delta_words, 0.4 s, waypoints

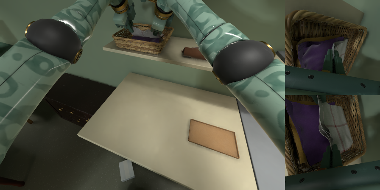R 63 172 583, -10 75 65, 30 -61 74, 3. L -54 170 626, 24 79 56, 31 -61 73, 3. Base. Head 6 46. Camera 1406, 0 72 70, 100 0 0

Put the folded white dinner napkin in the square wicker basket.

R left 3 down 7 near 10 tipnear 3 tipleft 1 close 3 L left 3 down 6 near 10 tipnear 3 tipleft 1 open 2 B500500500
